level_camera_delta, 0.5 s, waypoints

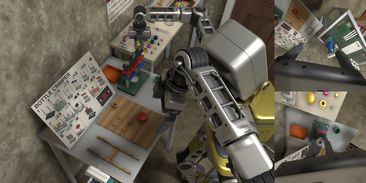R 8 936 1079, -1 100 0, 100 1 1, 25. L 59 603 415, -29 96 0, 3 1 -100, 110. Base. Camera 1953, 0 78 63, 100 0 0

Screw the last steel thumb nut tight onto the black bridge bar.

R500508499500580500491 L500500500 B500500500
